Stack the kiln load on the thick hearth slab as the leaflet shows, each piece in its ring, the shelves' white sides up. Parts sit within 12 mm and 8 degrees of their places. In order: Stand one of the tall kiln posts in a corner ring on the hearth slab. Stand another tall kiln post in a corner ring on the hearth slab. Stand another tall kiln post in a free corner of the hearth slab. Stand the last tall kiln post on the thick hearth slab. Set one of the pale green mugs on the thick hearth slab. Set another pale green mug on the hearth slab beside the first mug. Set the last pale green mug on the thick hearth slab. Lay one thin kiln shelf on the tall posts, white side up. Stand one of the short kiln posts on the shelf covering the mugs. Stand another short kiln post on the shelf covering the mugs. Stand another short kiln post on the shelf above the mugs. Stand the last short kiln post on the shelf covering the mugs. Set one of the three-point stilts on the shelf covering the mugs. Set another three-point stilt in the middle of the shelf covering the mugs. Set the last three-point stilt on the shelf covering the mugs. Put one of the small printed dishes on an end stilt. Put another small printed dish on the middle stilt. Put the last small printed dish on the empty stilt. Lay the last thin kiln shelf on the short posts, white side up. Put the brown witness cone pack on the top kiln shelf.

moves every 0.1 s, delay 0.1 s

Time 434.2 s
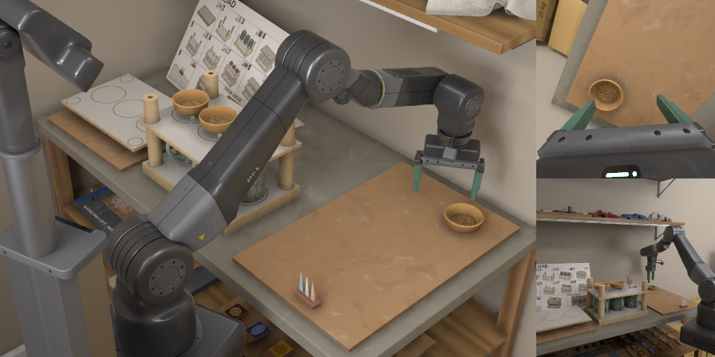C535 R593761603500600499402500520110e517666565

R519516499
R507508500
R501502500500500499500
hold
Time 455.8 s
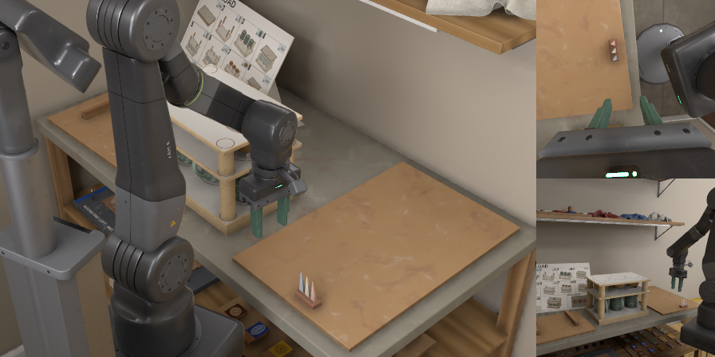C535 R500748554500600501422501437050e450620517

R537522471
R526523480
R514521488
R505512494
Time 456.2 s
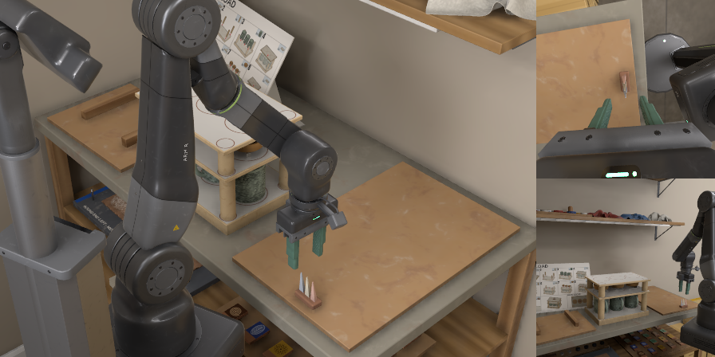C535 R515757543500600501422501437050e464623526

R500504498
hold
hold
hold
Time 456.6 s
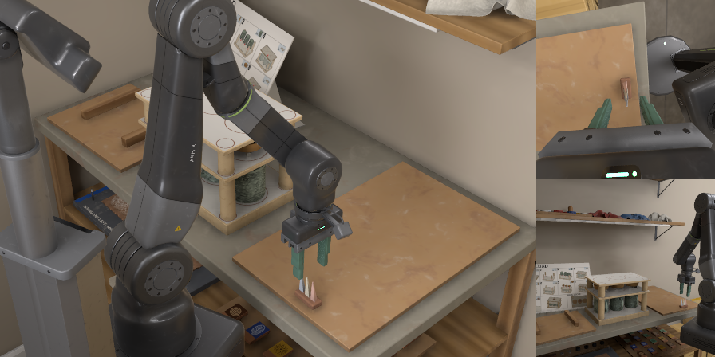C535 R517760542500600500423500437050e468624528

hold
R498500500
R498500501
hold
hold
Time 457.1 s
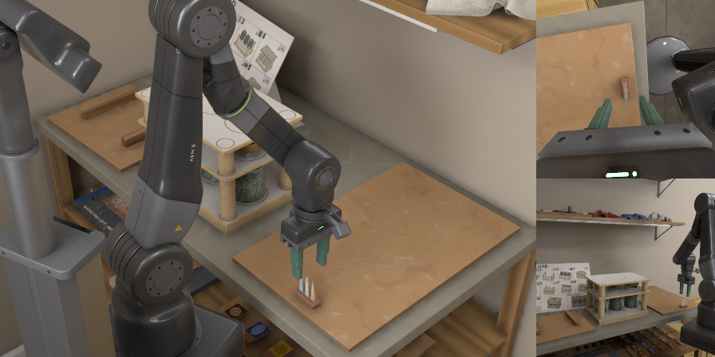C535 R516760542500600500423500437050e468624528

hold
R499512499500501500500
R498525499
R499536500
R499539500
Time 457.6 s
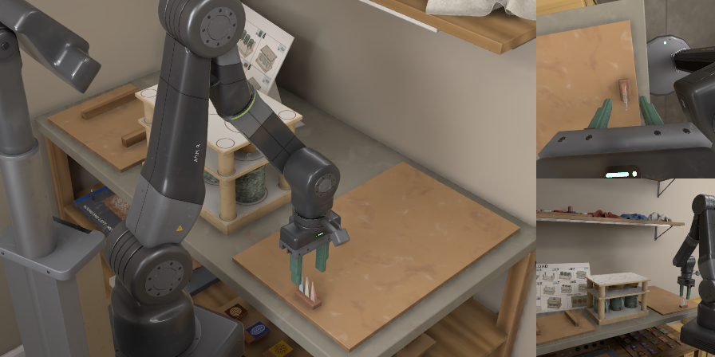C535 R516764541500600500422500437050e473625531

R500531500
R500519500
R499509499
hold
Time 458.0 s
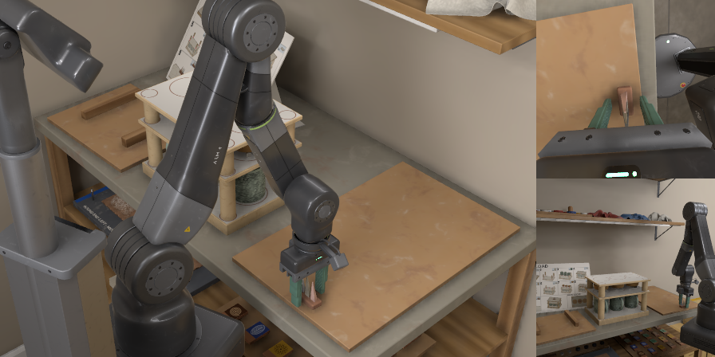C535 R516779542500600500422500437050e487632541

hold
R499499500500500500460
R499499500500500500460
R499499500500500500460
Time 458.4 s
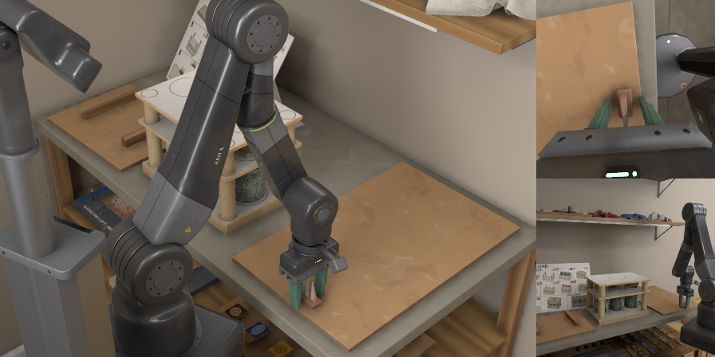C535 R516779542500600500422500437050e488633541

R499499500500500500460
R499500500500500500475
hold
R499498500500501500500
R499490500500503500500
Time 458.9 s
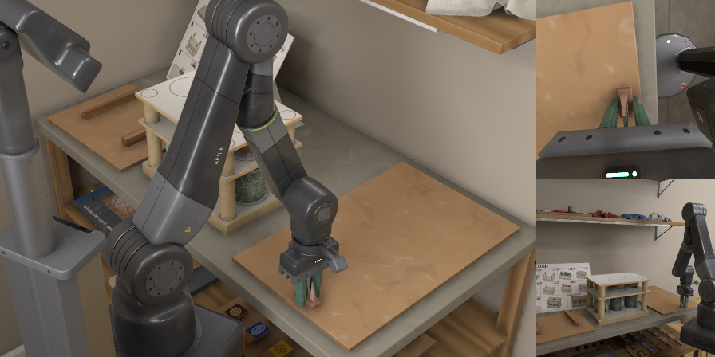C535 R516779542500600500422500437025e488633541

R499481500500506500500
R499473501500511500500
R498468503500515500500
R497466505500518500500
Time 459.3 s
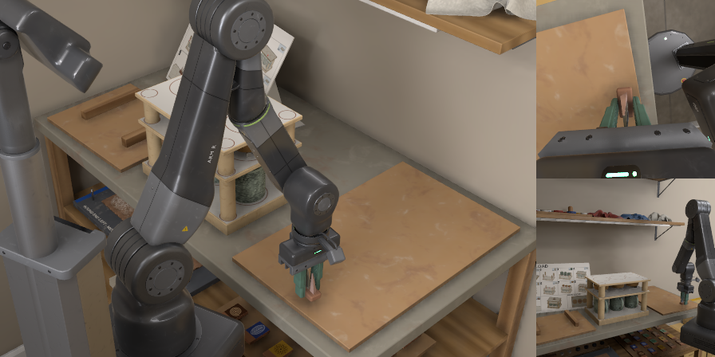C535 R516772542500600500416500445025e480628536

R497467506500519500500
R496469508500519500500
R495471510500518500500
R493472512500518500500
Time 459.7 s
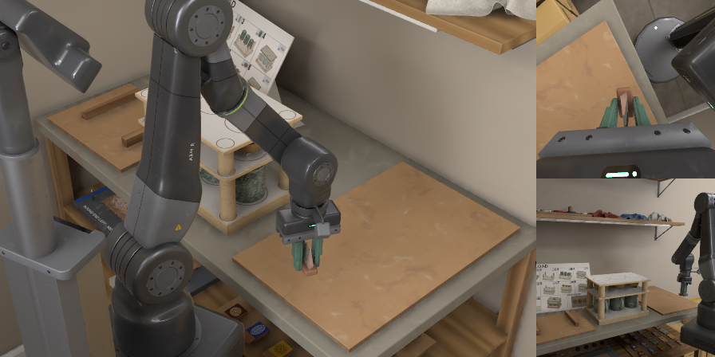C535 R515758544500600500404500471025e465623527

R493473513500519500500
R493475515500519500500
R491476516500519501500
R491478518501519501500
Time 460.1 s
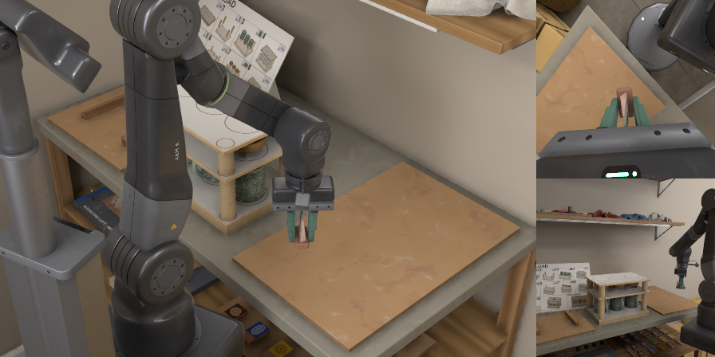C535 R512746550500600500400500499025e455621521

R491479519501518500500
R490481520500518500500
R489482521500519500500
R490484522500519500500
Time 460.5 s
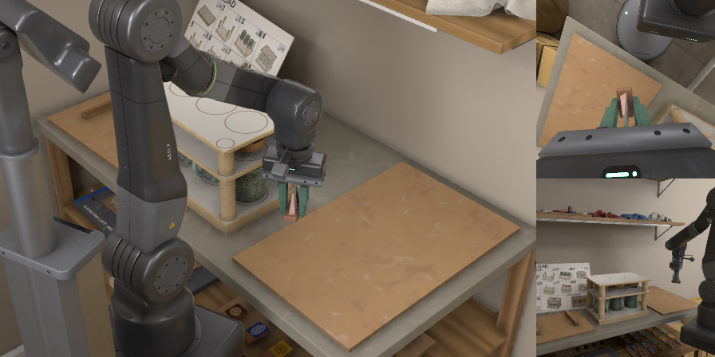C535 R508737558500600500404500527025e449620516

R489485522500519501500
R489486522500519501500
R489488523501518500500
R489489523501518500500
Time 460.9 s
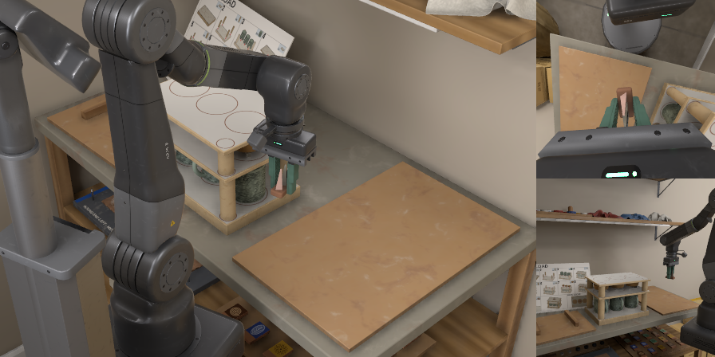C535 R503730568500600500415500553025e448620515

R488489523500519500500
R488490524500519500500
R488491524500518501500
R488492524500519501500
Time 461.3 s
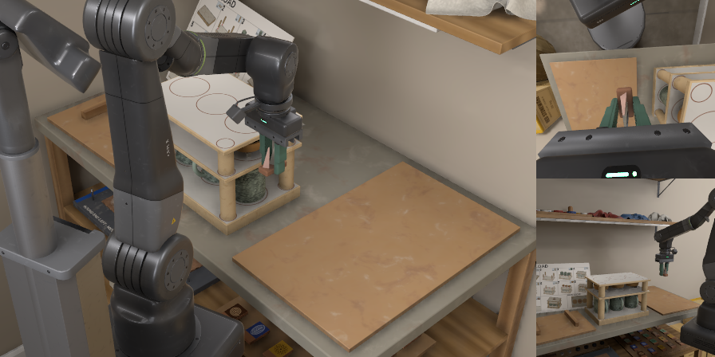C535 R498725578501600500433501575025e448620516

R488493525500519500500
R488494525501518500500
R488494524501518500500
R488494524500519500500
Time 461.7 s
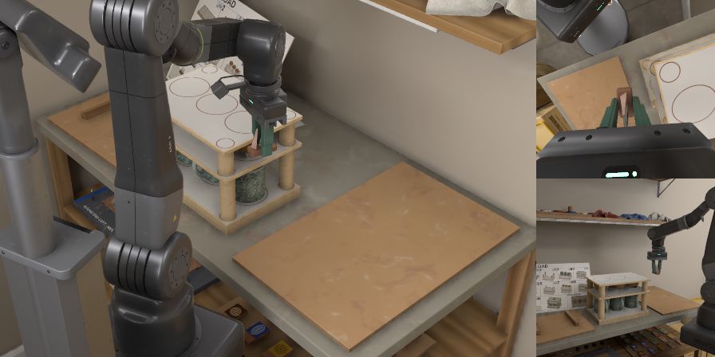C535 R493722589500600500457500590025e449620520

R487494525500519500500
R487494526500519500500
R488494525500519500500
R488495525501518501500
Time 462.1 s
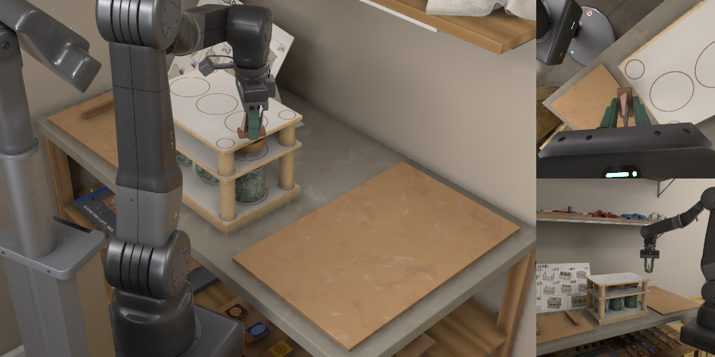C535 R487720600500600500484501599025e450621526

R487495525501518501500
R487495526500519500500
R487495526500519500500
R487496526500518500500
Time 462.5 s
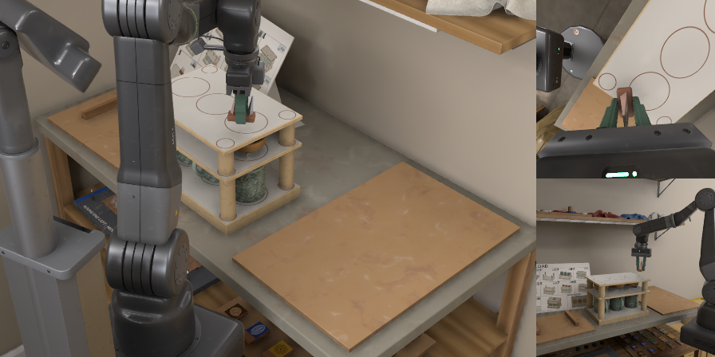C535 R482718612500600500512500599025e450622533

R487496526500518500500
R487497527501519500500
R486498528501519500500
R486499528500519500500
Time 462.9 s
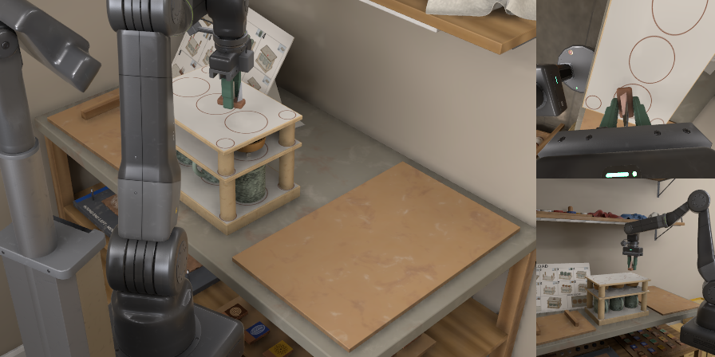C535 R476716624500600500540500592025e450624542

R486501528500518500500
R486505527501518500500
R487509524501517500500
R492511516500513500500
